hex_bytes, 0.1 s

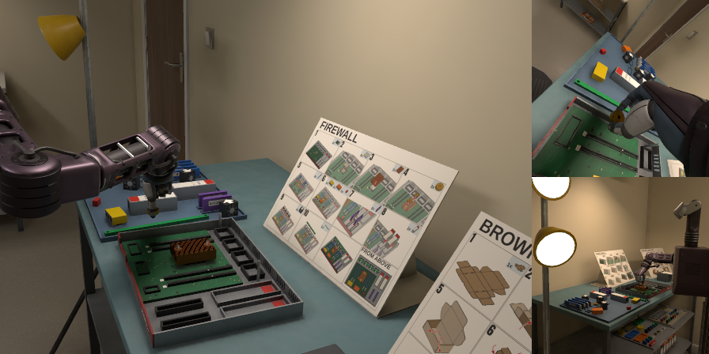R -230 466 1036, -1 100 1, -26 -1 97, 11, tips 13 23 104, 13 56 105, 5 38 53, -9 36 47, -19 35 43. Base. Camera 554, 1 34 94, 100 -4 0

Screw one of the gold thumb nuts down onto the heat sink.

79B6F280B7FB8007BAFFF800800800800800800800800800800800800800800800800800800
